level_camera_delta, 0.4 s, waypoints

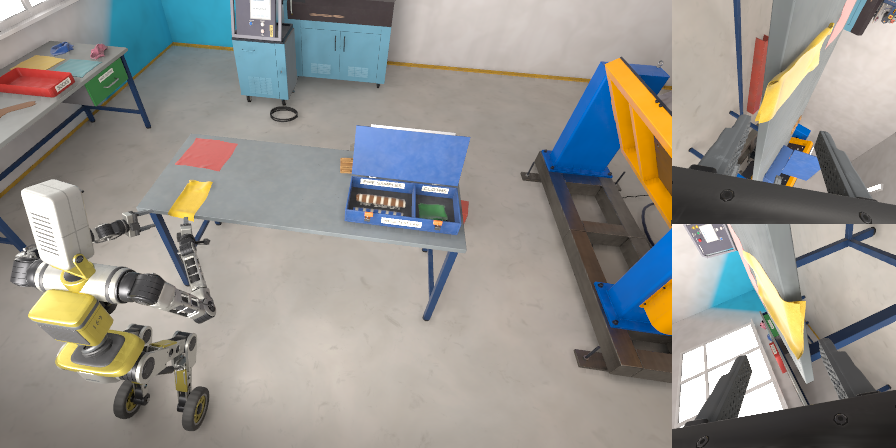R -691 1343 1222, -33 25 91, -5 96 -28, 68. L -865 1323 1247, 62 33 71, 6 -92 38, 65. Base. Camera 1386, 2 73 68, 100 -2 0

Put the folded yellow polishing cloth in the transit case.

R480525525517501497500 L520540520524499496504 B501500500
